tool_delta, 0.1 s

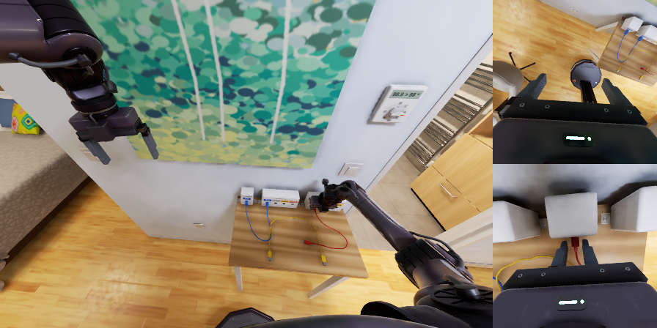R 363 762 465, 2 96 28, 100 1 -8, 28. L -301 280 322, 0 100 0, 99 0 17, 110. Base. Camera 820, 0 69 72, 100 0 0

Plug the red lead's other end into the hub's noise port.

R485498478505500485500 L499500500 B500500500
